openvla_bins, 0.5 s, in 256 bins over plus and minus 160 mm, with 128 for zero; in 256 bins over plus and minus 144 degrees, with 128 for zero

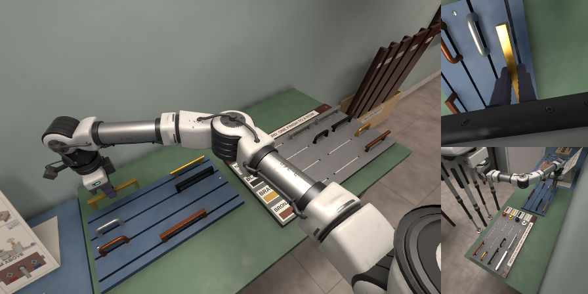R -320 131 620, 8 70 71, -54 -57 62, 11. Base. Camera 613, -8 -70 -71

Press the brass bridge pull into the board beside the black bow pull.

216 96 131 128 128 128 0 128 128 128
